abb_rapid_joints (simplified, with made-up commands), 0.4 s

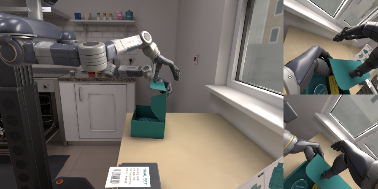R joints 5 89 -75 58 54 -69 40, 673 30 1075, 10 2 -99, 97 23 10, 96, tips 16 -13 122, 21 102 125, 4 102 125, -12 103 122, -27 100 105. L joints 30 63 -70 57 111 -41 25, 666 31 1008, -10 -94 -34, -98 4 18, 5, tips 14 -32 124, 21 -50 124, 5 -54 121, -12 -57 120, -27 -58 109. Torso joints 593. Base. Camera 570 -862 1231, -3 96 -26, 100 3 1
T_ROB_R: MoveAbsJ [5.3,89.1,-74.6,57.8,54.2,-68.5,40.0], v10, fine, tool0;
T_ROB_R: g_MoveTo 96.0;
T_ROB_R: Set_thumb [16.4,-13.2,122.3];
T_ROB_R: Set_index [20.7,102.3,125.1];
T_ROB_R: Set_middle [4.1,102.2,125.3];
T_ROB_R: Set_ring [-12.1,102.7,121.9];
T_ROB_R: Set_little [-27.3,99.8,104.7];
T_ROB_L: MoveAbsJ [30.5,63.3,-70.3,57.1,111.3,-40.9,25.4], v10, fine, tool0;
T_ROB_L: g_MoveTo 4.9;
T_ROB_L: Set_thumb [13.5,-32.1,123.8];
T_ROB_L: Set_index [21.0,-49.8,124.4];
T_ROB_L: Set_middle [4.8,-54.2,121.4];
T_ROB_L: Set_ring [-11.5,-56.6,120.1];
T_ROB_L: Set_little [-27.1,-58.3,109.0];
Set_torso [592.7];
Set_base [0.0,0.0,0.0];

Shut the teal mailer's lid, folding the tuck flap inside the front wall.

T_ROB_R: MoveAbsJ [4.9,88.2,-74.9,56.9,54.1,-68.1,39.7], v30, fine, tool0;
T_ROB_R: Set_thumb [18.5,-10.3,122.7];
T_ROB_R: Set_index [20.8,102.2,125.1];
T_ROB_R: Set_middle [4.1,102.8,125.2];
T_ROB_R: Set_ring [-12.0,103.4,121.3];
T_ROB_R: Set_little [-27.5,101.4,104.4];
T_ROB_L: MoveAbsJ [30.2,63.2,-70.3,56.5,111.3,-40.6,25.2], v10, fine, tool0;
T_ROB_L: g_MoveTo 0.0;
T_ROB_L: Set_thumb [18.0,-65.8,108.8];
T_ROB_L: Set_index [18.7,-27.5,111.3];
T_ROB_L: Set_middle [4.8,-51.5,120.2];
T_ROB_L: Set_ring [-12.0,-54.2,119.2];
T_ROB_L: Set_little [-27.1,-58.0,108.7];
